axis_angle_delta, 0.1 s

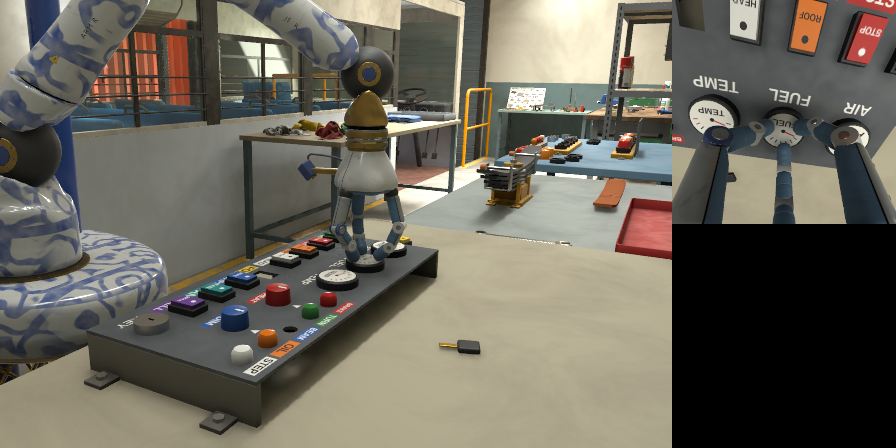R 484 241 73, 1 0 -100, 34 94 0, 25, tips 0 -21 145, 18 10 145, -18 10 145. Base. Camera 846 -513 322, -46 85 -24, 88 48 1

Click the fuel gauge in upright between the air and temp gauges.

position: 0.0 0.0 -1.7; rotation: -0.25 0.97 0.04 0.5; gripper: 0.5; thumb: 0.0 0.7 -0.2; index: -1.0 -0.6 -0.4; middle: 1.0 -0.6 -0.4
base: 0.0 0.0 0.0
